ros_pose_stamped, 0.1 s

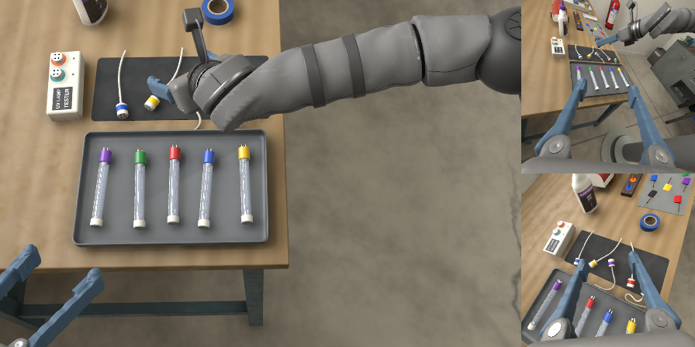R 696 91 112, 69 10 -71, 14 -99 0, 82. L 428 345 198, 57 -70 -42, -70 -69 19, 84. Camera 168 188 903, 36 -16 -92, -41 -91 0
right_pose: {position: {x: 0.6961, y: 0.0907, z: 0.1122}, orientation: {x: -0.923, y: -0.065, z: -0.378, w: 0.026}}
right_gripper: {position: 0.0817}
left_pose: {position: {x: 0.4280, y: 0.3455, z: 0.1984}, orientation: {x: 0.796, y: -0.277, z: 0.459, w: 0.281}}
left_gripper: {position: 0.0840}

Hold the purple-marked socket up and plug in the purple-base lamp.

right_pose: {position: {x: 0.7060, y: 0.0913, z: 0.0751}, orientation: {x: -0.923, y: -0.063, z: -0.378, w: 0.025}}
right_gripper: {position: 0.0473}
left_pose: {position: {x: 0.4874, y: 0.3260, z: 0.1692}, orientation: {x: 0.837, y: -0.256, z: 0.430, w: 0.222}}
left_gripper: {position: 0.0440}
